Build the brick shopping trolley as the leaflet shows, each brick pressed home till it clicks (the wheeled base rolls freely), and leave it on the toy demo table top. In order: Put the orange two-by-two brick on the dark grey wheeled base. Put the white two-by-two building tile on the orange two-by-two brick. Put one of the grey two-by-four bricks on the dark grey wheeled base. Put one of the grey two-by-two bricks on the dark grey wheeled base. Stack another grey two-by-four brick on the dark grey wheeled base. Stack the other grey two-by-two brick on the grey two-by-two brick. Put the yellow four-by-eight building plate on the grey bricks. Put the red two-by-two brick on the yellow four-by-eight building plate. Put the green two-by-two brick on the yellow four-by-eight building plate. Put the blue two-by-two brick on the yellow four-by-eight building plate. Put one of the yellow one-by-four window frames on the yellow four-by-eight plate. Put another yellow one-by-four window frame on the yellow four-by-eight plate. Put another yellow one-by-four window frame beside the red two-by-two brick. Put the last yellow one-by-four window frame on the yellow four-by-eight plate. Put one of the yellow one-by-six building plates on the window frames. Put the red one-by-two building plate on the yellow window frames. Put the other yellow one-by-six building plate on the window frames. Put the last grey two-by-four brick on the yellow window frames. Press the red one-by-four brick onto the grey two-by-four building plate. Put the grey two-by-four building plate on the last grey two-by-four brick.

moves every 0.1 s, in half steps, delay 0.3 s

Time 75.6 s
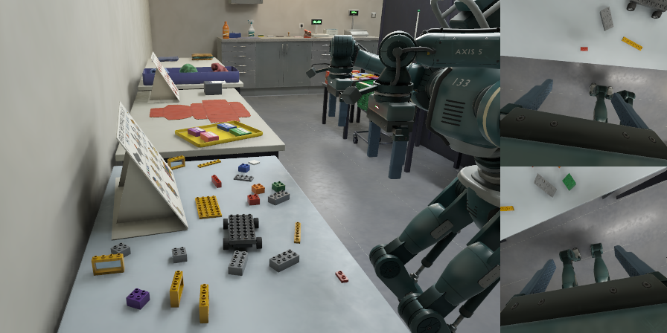C521 R562579549500600500495500600110e581536620 L561573433500600501495499600110e634518413

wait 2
L501498497501500502500
L500498493502498503500
L500496490503496505500
L500494486504496509500
L500490483505494511500e526506489
L503490479508492512500e530508487
L503490476509492513500e535516483
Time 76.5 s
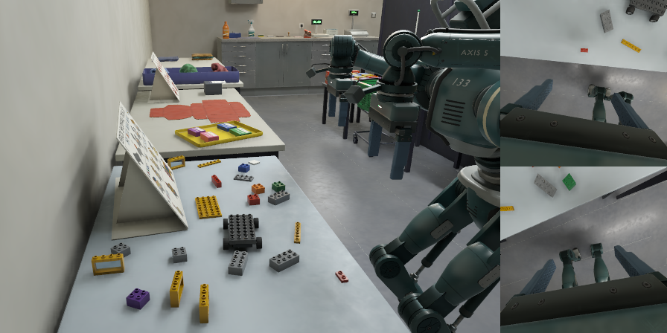C521 R562579549500600500495500600110e581536620 L561572431497600502494497600110e635519412

L504494473510490515500e537524480
L506496474513488515500e538526481
L508498473513486515500e540530480
L510502472513484513500e538534481
L511510470516482509500e534538482
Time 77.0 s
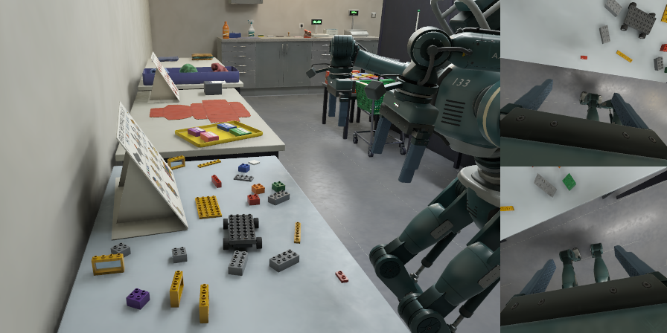C521 R562579549500600500495500600110e581536620 L562570425484598510486488598110e644523407

L514516474519480506500e532542483
L513522479519478504500e529544485
L511526488521478503500e524548486
L508532494523480501500e518550488
L503534505524482500500e509556489
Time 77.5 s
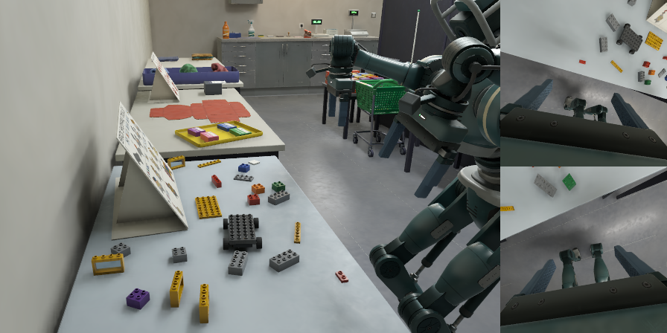C521 R562579549500600500495500600110e581536620 L565572417472594521472471592110e654533402

L496536515524484500500e503560491
L489534527524488500500e494560492
L483532538525492497500e487560495
L477530552527494496500e476560497
Re501500502 L472526562524496496500e467554501
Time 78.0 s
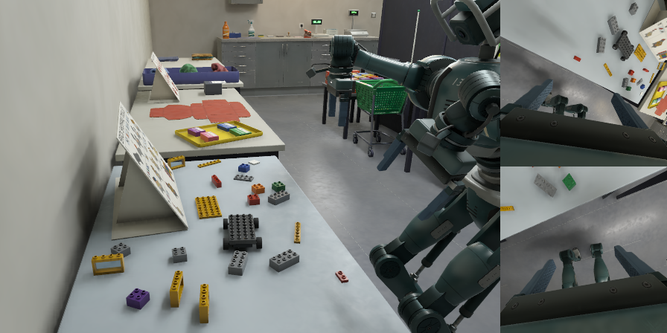C521 R562579549500600500495500600110e581536620 L566581418466587536458452577110e658548399

L468520573521500495500e459550504
L466510581519504496500e451538507
L466506589517508496500e442530511
L468500595513508494500e439520513
L473496596509508492500e434512516
